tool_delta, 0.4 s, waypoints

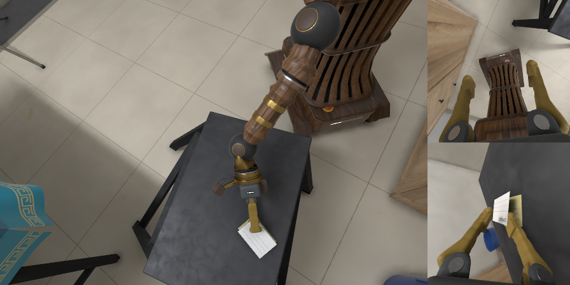R 15 658 31, 9 53 -85, -6 85 52, 24. L 457 413 333, 0 100 0, -98 0 -19, 100. Camera 698, -13 92 38, 99 14 0

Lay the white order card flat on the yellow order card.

R500518489493500500500 L500500500500500500500
